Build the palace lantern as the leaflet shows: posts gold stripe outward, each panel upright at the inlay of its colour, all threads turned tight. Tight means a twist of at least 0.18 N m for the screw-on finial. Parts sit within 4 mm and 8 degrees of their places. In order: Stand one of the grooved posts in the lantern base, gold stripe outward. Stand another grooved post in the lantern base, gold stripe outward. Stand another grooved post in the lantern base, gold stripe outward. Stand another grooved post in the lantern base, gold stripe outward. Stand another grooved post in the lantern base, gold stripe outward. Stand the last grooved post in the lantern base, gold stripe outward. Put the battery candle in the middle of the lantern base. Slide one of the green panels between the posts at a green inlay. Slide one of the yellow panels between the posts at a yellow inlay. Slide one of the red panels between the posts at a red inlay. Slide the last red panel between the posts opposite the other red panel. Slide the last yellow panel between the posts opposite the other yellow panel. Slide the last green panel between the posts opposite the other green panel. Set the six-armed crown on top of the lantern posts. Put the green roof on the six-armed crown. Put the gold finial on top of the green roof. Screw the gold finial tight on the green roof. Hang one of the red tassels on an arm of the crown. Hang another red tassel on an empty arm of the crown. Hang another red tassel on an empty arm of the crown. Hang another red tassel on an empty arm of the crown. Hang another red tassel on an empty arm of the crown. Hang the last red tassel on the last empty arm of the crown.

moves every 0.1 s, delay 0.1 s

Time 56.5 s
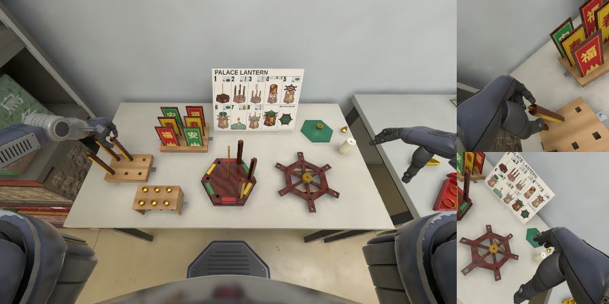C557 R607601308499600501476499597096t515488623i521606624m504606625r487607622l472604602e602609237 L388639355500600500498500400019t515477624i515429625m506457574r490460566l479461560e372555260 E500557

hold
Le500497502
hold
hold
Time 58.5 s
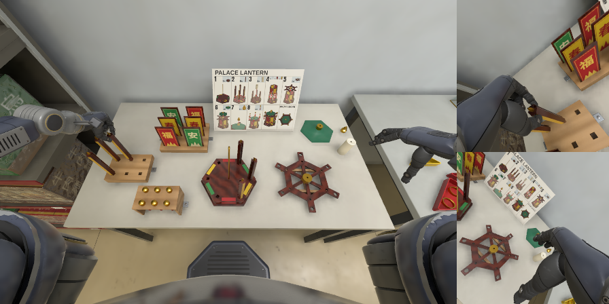C557 R607602308499600501476499597096t515488623i521606624m504606625r487607622l472604602e602609237 L393629353500600500496500400006t515470624i517440626m507456569r490460560l479461555e372546258 E500557

L544491480500508500500m500500497r500499497l500500498e502484498
L549496478500509499500e502488500
L550497478500508499500m500500497l500499498
L549497478500507500500
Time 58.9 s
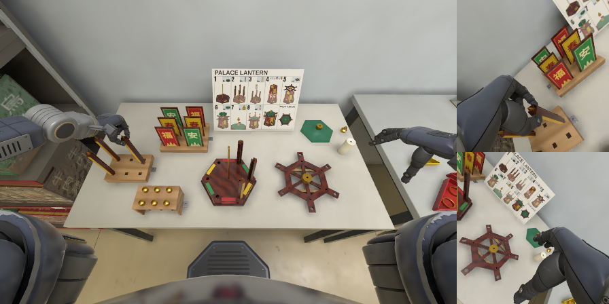C557 R607602308499600501476499597096t515488623i521606624m504606625r487607622l472604602e602609237 L413626344500600500484500401006t515470624i517440626m507456566r491459558l479460553e373541257 E500557

L550498478500507500500m500499498r499499499
L550498477500507500500e501510510
L549498477500507500500m500499498l500499499e502511514
L549498478500507499500t503483495r500499499
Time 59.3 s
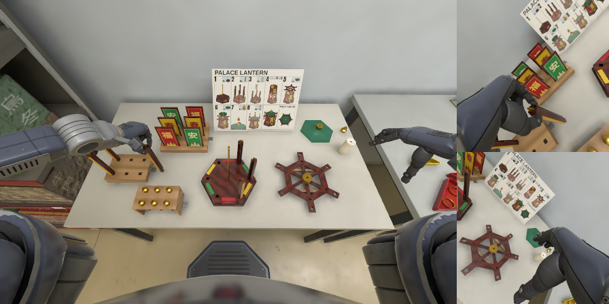C557 R607602308499600501476499597096t515488623i521606624m504606625r487607622l472604602e602609237 L435625334499600500474500404007t515470624i517440626m507455563r490459557l478459552e373546260 E500557

L549498478500507499500
L549498478500507500500e508518529
L549498478500507500500e511517535
L549498478499507500500e515518539
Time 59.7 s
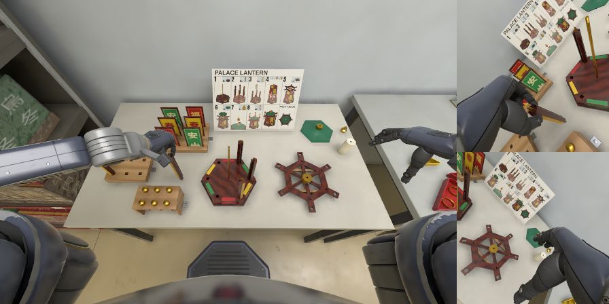C557 R607602308499600501476499597096t515488623i521606624m504606625r487607622l472604602e602609237 L457625325500600500464500407007t516470624i517440626m507455562r490458556l478459551e376554272 E500557

L549498478499507500500e521521543
L549499477500509500500e527519545
L548501477500510499500e530517543
L543505480500508499500e534519539
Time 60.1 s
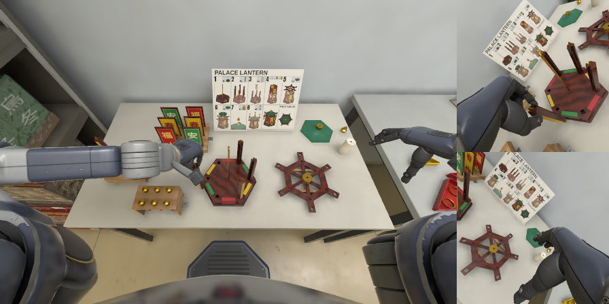C557 R607602308499600501476499597096t515488623i521606624m504606625r487607622l472604602e602609237 L478624315500600500452500412007t516470624i517440626m507455562r490458556l478459551e387562291 E500557

L536509483500504500500e534521534
L520513490500502500500
L506513496
L499508499
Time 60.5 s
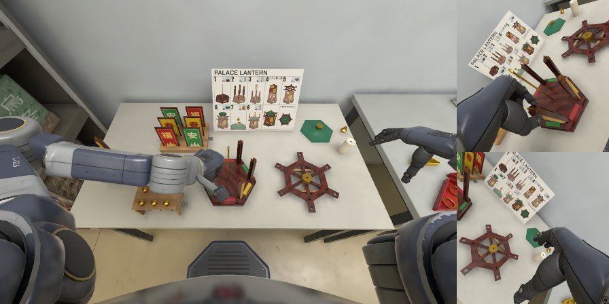C557 R607602308499600501476499597096t515488623i521606624m504606625r487607622l472604602e601609237 L488630310500600500448500415007t516470624i517440626m507455562r490458556l478459551e396570299 E500557

hold
hold
hold
hold
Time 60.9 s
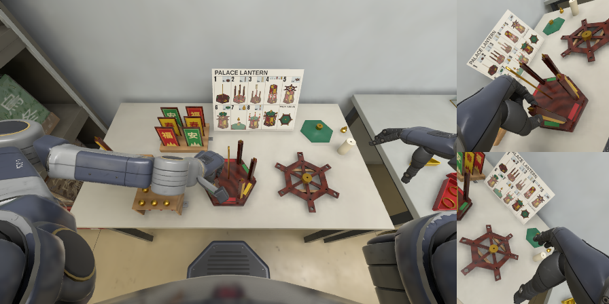C557 R607602308499600501476499597096t515488623i521606624m504606625r487607622l472604602e602609237 L488630310500600500448500415007t516470624i517440626m507455562r490458556l478459551e396570299 E500557

hold
hold
L498500499
hold
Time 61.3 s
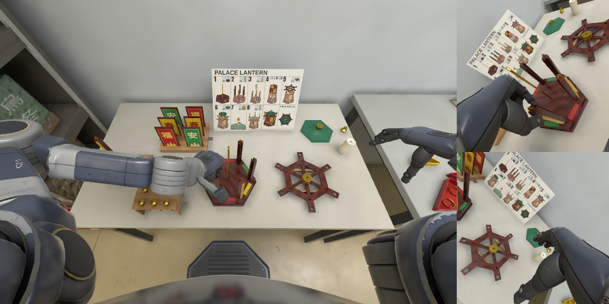C557 R607602308499600501476499597096t515488623i521606624m504606625r487607622l472604602e602609237 L488630310500600500448500415007t516470624i517440626m507455562r490458556l478459551e396570299 E500557

hold
hold
L499500500501498500500
L498500500
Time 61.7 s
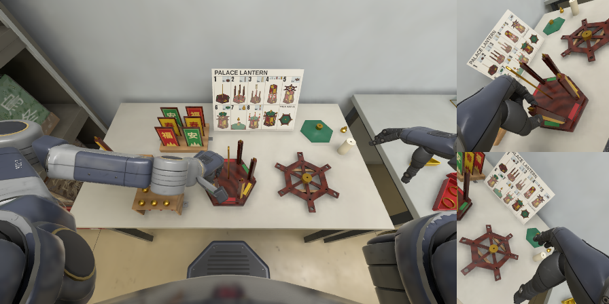C557 R607602308499600501476499597096t515488623i521606624m504606625r487607622l472604602e602609237 L488631311500600500449500414007t516470624i517440626m507455562r490458556l478459551e396571299 E500557

L499501499500499500500
L499502499
L499504499
L499504499
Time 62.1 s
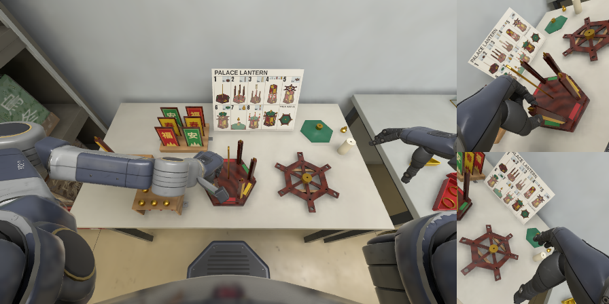C557 R607602308499600501476499597096t515488623i521606624m504606625r487607622l472604602e602609237 L488632311500600500450500414007t516470624i517440626m507455562r490458556l478459551e396572298 E500557

L499503499
hold
hold
L500499499t504483495r500499499
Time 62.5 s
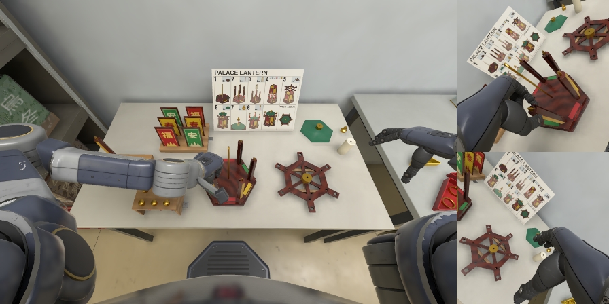C557 R607602308499600501476499597096t515488623i521606624m504606625r487607622l472604602e602609237 L488633311500600500450500413007t516470624i517440626m507455562r490458556l478459551e396572298 E500557

L500500499
L500506498501499500500
L501512497
L501512498
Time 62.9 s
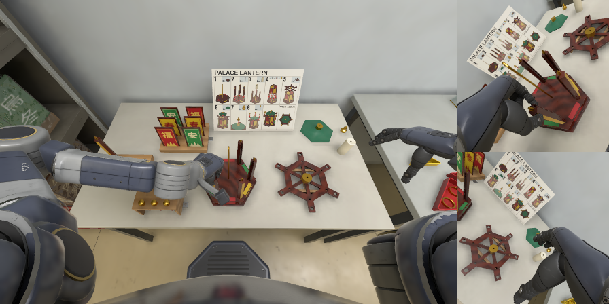C557 R607602308499600501476499597096t515488623i521606624m504606625r487607622l472604602e602609237 L488635310500600501450501413007t517469624i517440626m507455562r490457556l478459551e397575298 E500557

L499508499e502502500
L499504499
L499501499
hold
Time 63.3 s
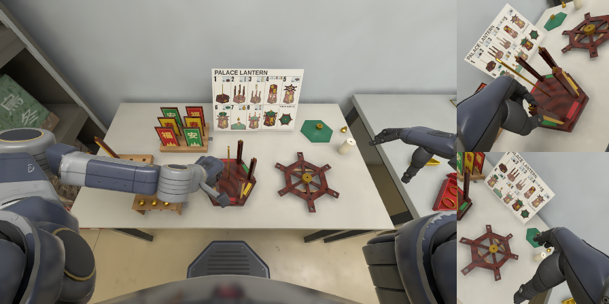C557 R607602308499600501476499597096t515488623i521606624m504606625r487607622l472604602e602609237 L488638310500600501451501413007t517470624i516440626m507455562r490457556l478459551e397575298 E500557

hold
Lt501487496i501513495
Lt500496499i500504499
Lt500501500i500499500
Lt500502500i500498500
Lt500503500i500497500
Lt500504500i500496500
Lt500507500i500492500m500501505r500502504l500500503
Lt499504500i499493500m500501506r500501504l500501503
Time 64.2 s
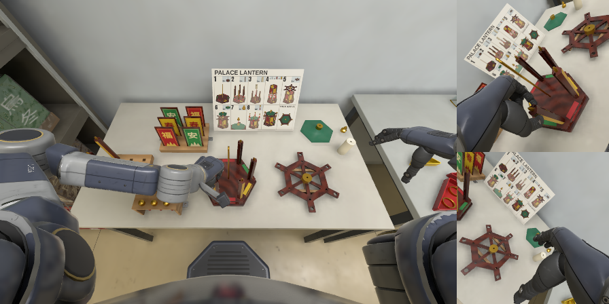C557 R607602308499600501476499597096t515488623i521606624m504606625r487607622l472604602e602609237 L488638310500600501451501413014t517474624i516435626m507455562r490457556l478459551e397575298 E500557

Lm500499507r500502507l501502506
Lt499500500m500500506
L500498499t499500500m500500505r500500504l500500503
L500488499m500501504r500500502l500500502
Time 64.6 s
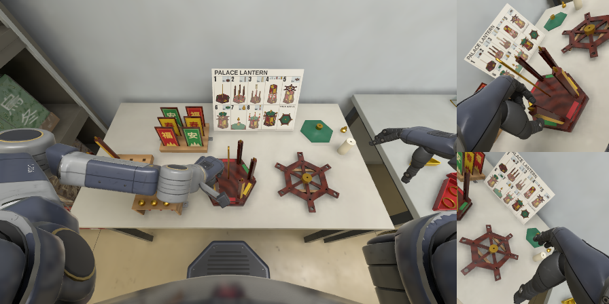C557 R607602308499600501476499597096t515488623i521606624m504606625r487607622l472604602e602609237 L488638310500600501451501413020t516477624i516429626m507456571r490460563l479461557e397575298 E500557

L499476499r500500502l500500502
L495466500500499501500e497479504
L490462501500497501500r500500502e492475501
L475467504500496500500e478472483
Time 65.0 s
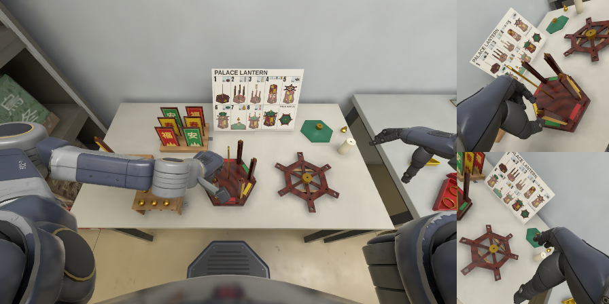C557 R607602308499600501476499597096t515488623i521606624m504606625r487607622l472604602e602609237 L487626311499600501452500412020t515477624i516429626m507457574r490459565l478461559e396567299 E500557

L460476507500495500500
L451486509500494500500
L448493510500493500500
L448498510500494500500e470483438
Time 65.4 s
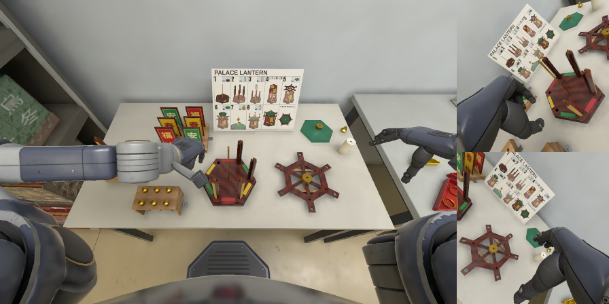C557 R607602308499600501476499597096t515488623i521606624m504606625r487607622l472604602e602609237 L469617315499600501459500409020t515477624i516429626m507457574r490459566l478461559e379558278 E500557

L449500511500494500500e478480440
L449501511500494500500e486480444
L449500511500495500500
L449500510500495500500
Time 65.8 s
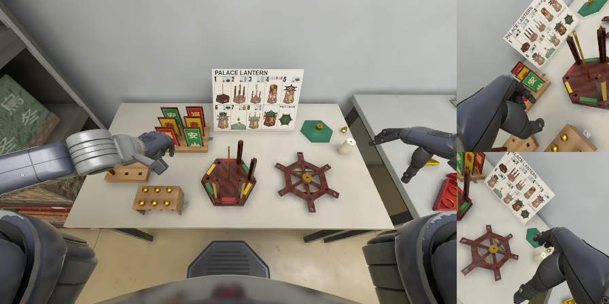C557 R607602308499600501476499597096t515488623i521606624m504606625r487607622l472604602e602609237 L447617320499600501468500405020t515477624i516429626m507457574r490459566l478461559e371549253 E500557

L449501510500495500500
L448501511500495500500e503483473
L448500511500495500500
L449500511500495500500
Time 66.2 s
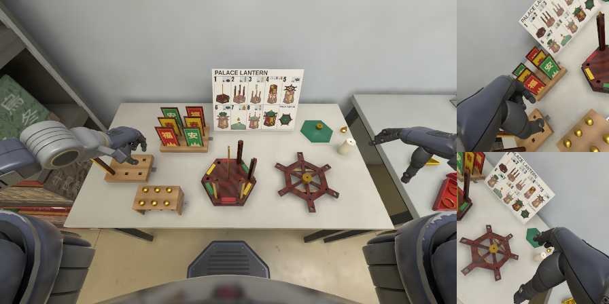C557 R607602309499600501476499597096t515488623i521606624m504606625r487607622l472604602e602609237 L424617326499600501475500403020t515477624i516429626m507457574r490459566l478461559e372542240 E500557

L449500510500494500500
L449500510500494500500
L449500510500495500500e500507494
L449501511500495500500e499510498
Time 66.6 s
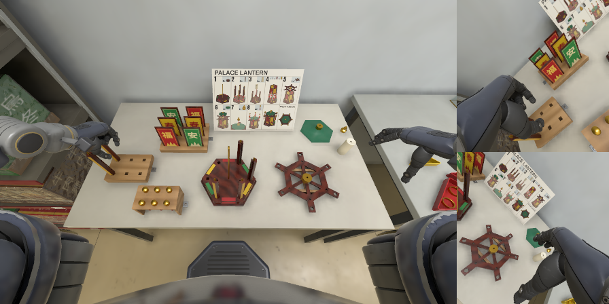C557 R607602309499600501476499597096t515488623i521606624m504606625r487607622l472604602e602609237 L401617331500600500484500401020t515477624i516429626m507457574r490459566l478461559e372544234 E500557

L449503511500494500500e498514500
L451510510500493501500e498517504
L456517509500493501500e498517507
L469525506500495500500e498519508
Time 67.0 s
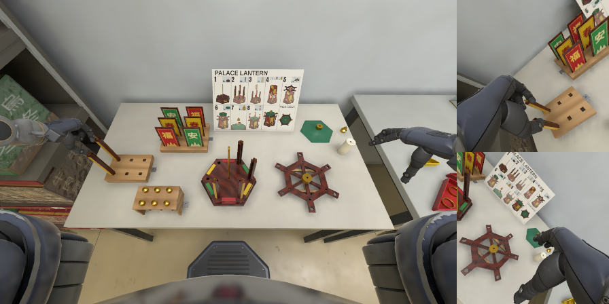C557 R607601308499600501476499597096t515488623i521606624m504606625r487607622l472604602e603609237 L379620337500600500493500400020t515477624i516429626m507457574r490459566l478461559e371551236 E500557

L483531503500497500500e499519508
L493532501
L499528500
L501520499
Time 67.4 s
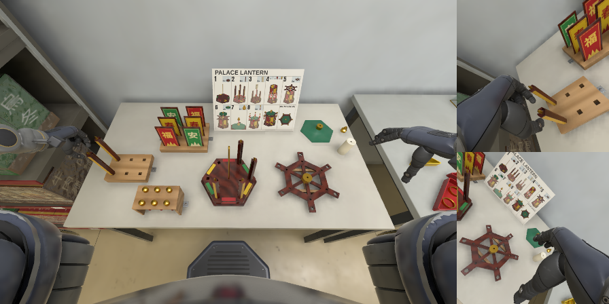C557 R607601308499600501476499597096t515488623i521606624m504606625r487607622l472604602e602609237 L372634338501600500497500400020t515477624i516429626m507457574r490459566l478461559e371560239 E500557

L501514498
L500507499
hold
hold
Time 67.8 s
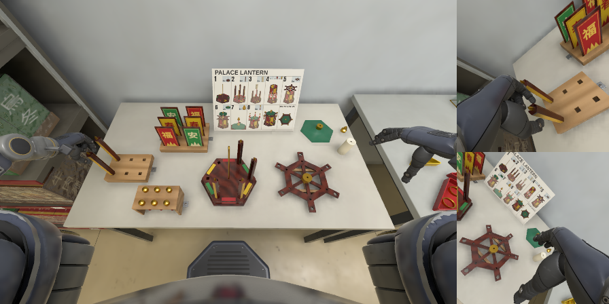C557 R607601308499600501476499597096t515488623i521606624m504606625r487607622l472604602e602609237 L372639338500600500497500400020t515477624i516429626m507457574r490459566l478461559e371562239 E500557

L501499499
Lt500496500i500506499
Lt500495500
Li500506500
Lt500496500i500504500
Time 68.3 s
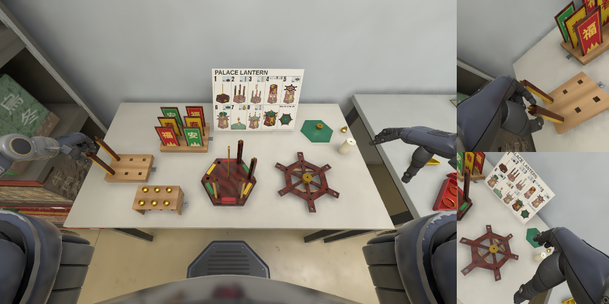C557 R607601308499600501476499597096t515488623i521606624m504606625r487607622l472604602e602609237 L372639338500600500497500400013t515473624i516435625m507457574r490459566l478461559e371562239 E500557

Lt500496500i500504500
Lt500496500i500505500
Lt500496500i500504500
Lt500498499i500503499
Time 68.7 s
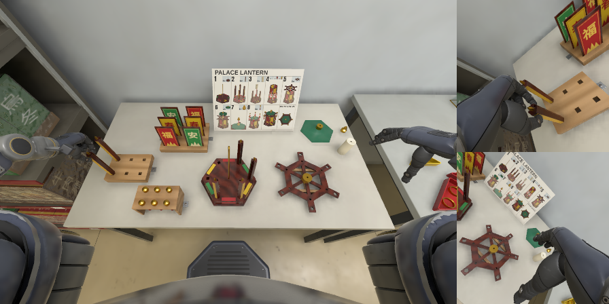C557 R607601308499600501476499597096t515488623i521606624m504606625r487607622l472604602e602609237 L372639338500600500497500400008t515470625i515438626m507456574r490459566l478461559e371562239 E500557

Lt500491497i501509497m500500498r500500498l500500498
Lt501485495i502514494m500500497r500500497l501500497
L500498499t502483495i503515495m500500497
L500487499t502483495i503516495m500500497r500500497l501499497
L501475499m500500497r500500497e499484498
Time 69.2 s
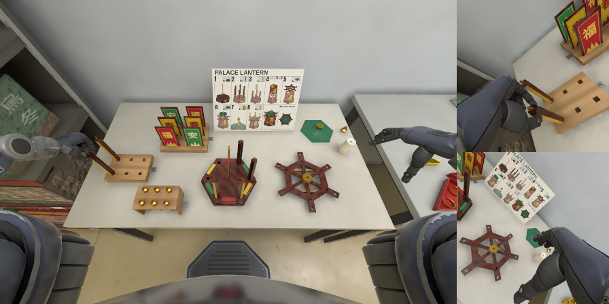C557 R607601308499600501476499597096t515488623i521606624m504606625r487607622l472604602e602609237 L372639338500600500497500400006t515469624i516439625m507456571r490460563l479461557e371561239 E500557

L502470499500504500500i502516494m500500497l500500498e499483498
L506469499500509500500m500500497r500500497l500500498
L518470501500513500500
L528474502500516500500m500500497r500500497l500499498
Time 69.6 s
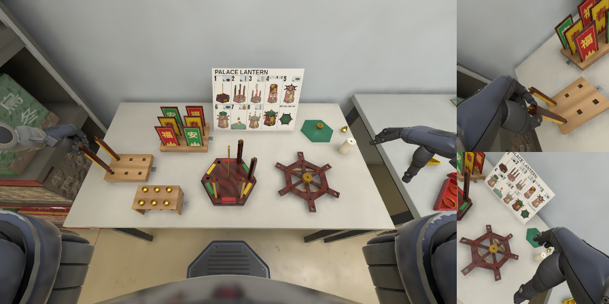C557 R607601308499600501476499597096t515488623i521606624m504606625r487607622l472604602e603609237 L374625338500600500488500401006t515469624i516440625m507456567r490460560l479460554e371555237 E500557

L527483502500518500500
L520491501500519500500m500500497r500499498l500499498e500506508
Re498499500 L518496501500519500500e500507510
L519498501500518500500e500508511
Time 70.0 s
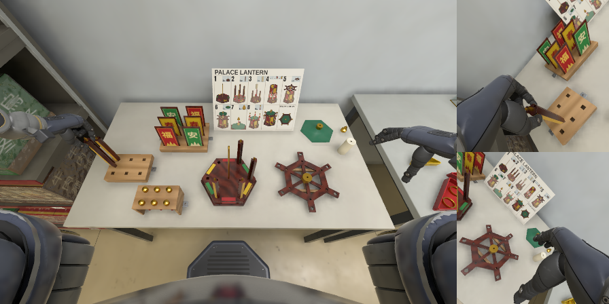C557 R607603308499600500476499597096t515488623i521606624m504606625r487607622l472604602e601610237 L385621339500600500461500408006t515469624i516440625m507456564r491459557l479459552e371559240 E500557

Re503501501 L524498501500518499500m500499499r499499499e500508513
L528496502500518500500e500505516
L532498502500519500500e500504517
L534498503500519500500
